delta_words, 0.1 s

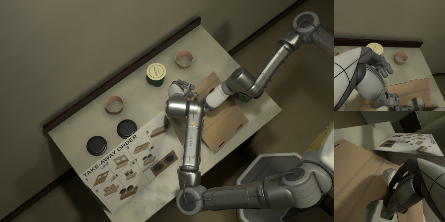R 143 1658 639, -27 92 28, -72 0 -70, 16, tips 16 29 123, 17 74 124, 7 48 71, -11 46 63. L 63 1549 661, 62 73 29, 67 -29 -68, 49, tips 13 -18 134, 25 -83 135, 6 -84 135, -11 -85 131. Base. Camera 1785, -2 94 34, 100 2 0

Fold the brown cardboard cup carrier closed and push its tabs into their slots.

R right 12 up 13 near 8 tipaway 2 tipleft 2 close 15t501515496i502486495m500501498r500500499 L down 1 away 1 tipaway 0 open 1t500500500i500500500m500500500r500500500 B500500500
